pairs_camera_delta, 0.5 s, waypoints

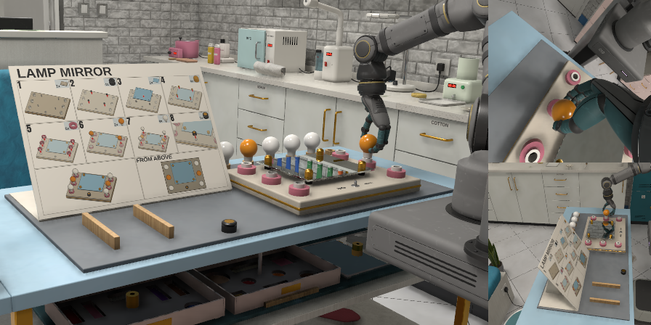R 297 -47 1452, -21 76 62, 33 65 -68, 37, tips 13 11 105, 20 61 106, 5 61 106. Base. Camera 1234, 4 -97 -24

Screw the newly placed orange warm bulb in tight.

position x=-4 y=+0 z=+1 rotation rx=-2.9 ry=+73.4 rz=+18.1 grip=-18 thumb thumb_x=+2 thumb_y=+23 thumb_z=-5 index index_x=-1 index_y=-11 index_z=-3 middle middle_x=-1 middle_y=-11 middle_z=-5 | base forward=+0 left=+0 turn_left=+0.0
